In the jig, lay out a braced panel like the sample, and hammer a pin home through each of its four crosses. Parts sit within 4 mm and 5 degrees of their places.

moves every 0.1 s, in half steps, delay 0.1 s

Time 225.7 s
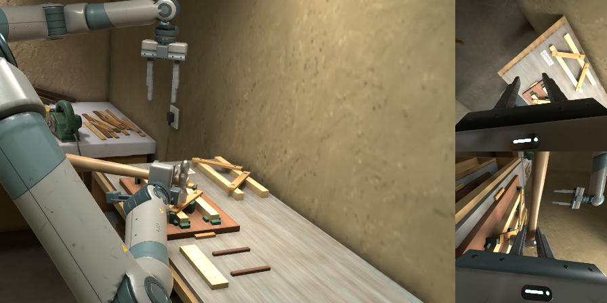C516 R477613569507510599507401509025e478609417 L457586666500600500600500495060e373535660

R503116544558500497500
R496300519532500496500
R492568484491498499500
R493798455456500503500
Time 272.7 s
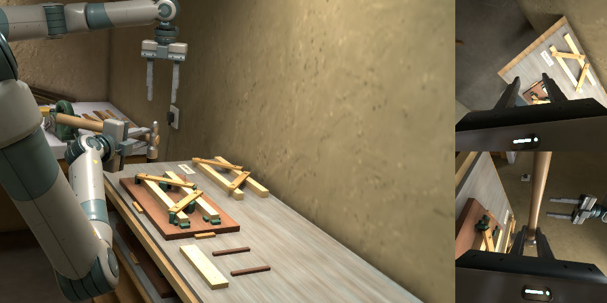C516 R453610620538510592509401507024e447632481 L457587666500600500600500495060e373534660

R516214529537500490500e555444606
R518128540553500481500e565422640
R505324513527500490500
R490590480489500505500
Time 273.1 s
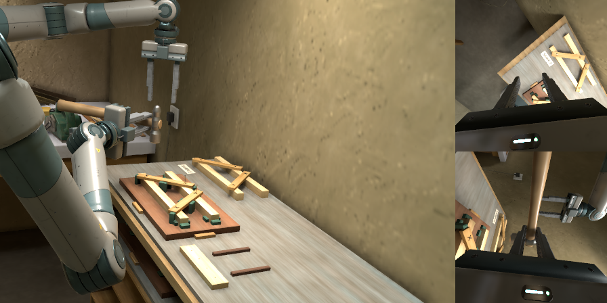C516 R454584624538497592504400495024e452627490 L457587667500600500600500495060e373534660

R481810454458500517500e446564383
R478864448450500521500e442562378
R488662472477500511500
R503396507513500495500
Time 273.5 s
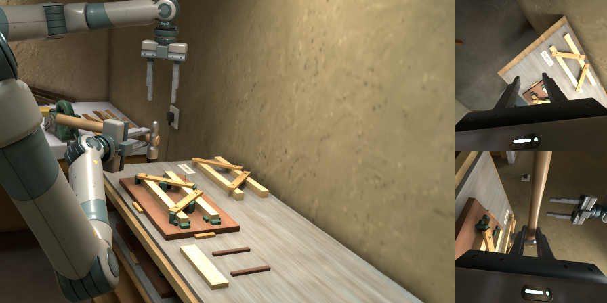C516 R453610620538509592508401507024e447632480 L457587666500600500600500495060e373534660

R516214529535500488500e554444607
R518128540553500481500e564422641
R505324513527500490500
R488590479489500505500
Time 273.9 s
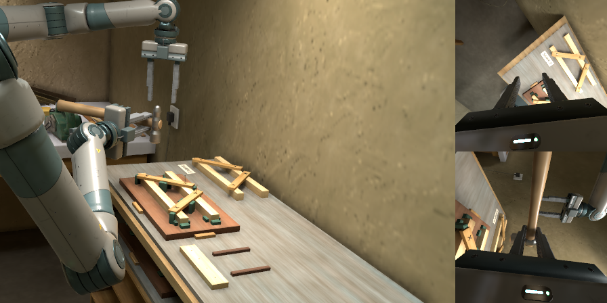C516 R454584624538497592504400495024e452627490 L457587667500600500600500495060e373534660

R481810454458500517500e448562384
R478864448449500520500e444560379
R490662473476500510500e477524447
R503396507513500495500e520482534
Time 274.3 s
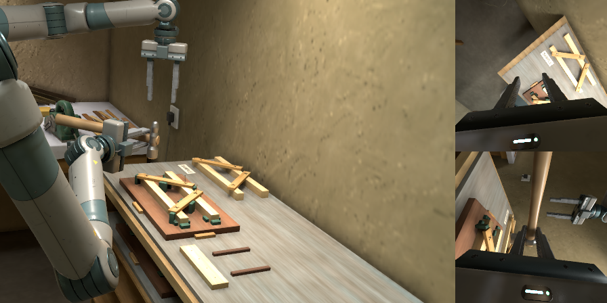C516 R453610620538509592508401507024e447632480 L457587666500600500600500495060e373534660

R516214529537502490500e554446607
R518128540553500481500
R505324513526500491500
R490590480489500505500
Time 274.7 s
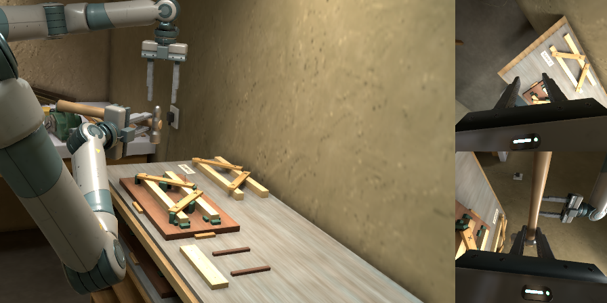C516 R454584624539497592504400495024e452627490 L457587667500600500600500495060e373534660

R481810454458500517500e446562383
R478864448450500521500e442560378
R488662472477500511500
R501396506513500495500
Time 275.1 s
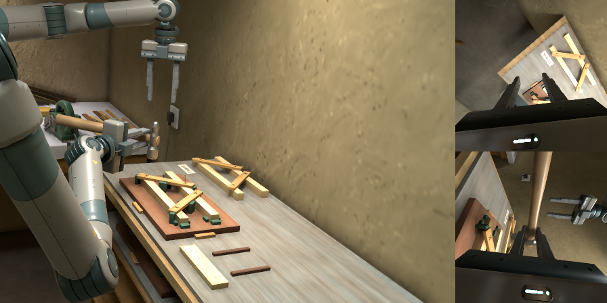C516 R453610620538509592508401507024e447632480 L457587666500600500600500495060e373534660

R516214529535500488500e555444606
R518126540553500481500e567422641
R505322513527500490500
R490590480489500505500
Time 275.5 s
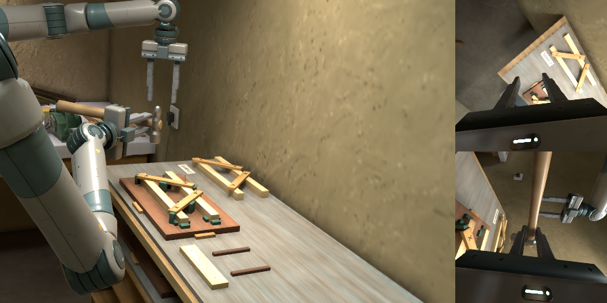C516 R454584624538497592504400495024e452627490 L457587667500600500600500495060e373534660

R481810454458500517500
R478866448448500522500e442560378
R488662472476500510500e478524448
R500418503511500495500e519486526
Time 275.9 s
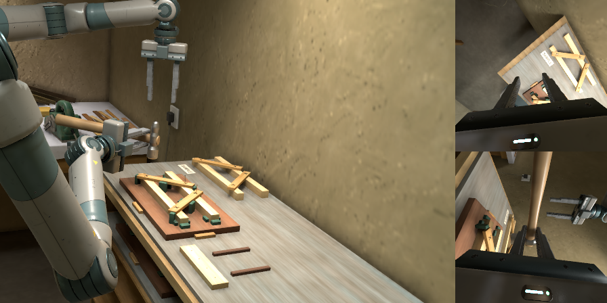C516 R453611620538510592508401507024e447632480 L457587666500600500600500495060e373534660

R507354510517500497500e531476549
R506360512520500497500e525478547
R502430501e512488521
hold
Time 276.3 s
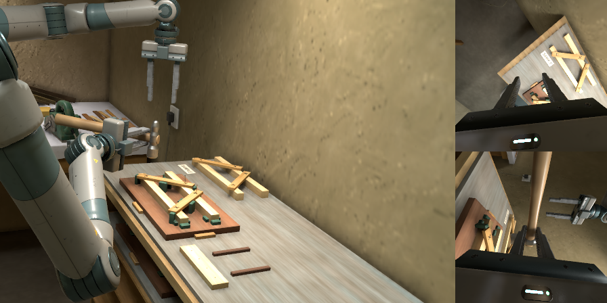C516 R453600621538506592507400503024e449630484 L457587667500600500600500495060e373534660

hold
hold
hold
hold
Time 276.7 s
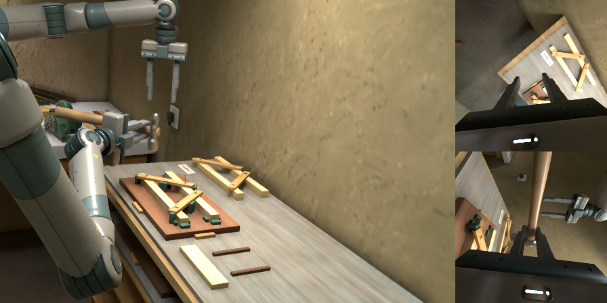C516 R453597621538503592506400501024e450630484 L457587666500600500600500495060e373534660

hold
hold
R507494493501502498500
R521492491500506500500
R545488485500514500500
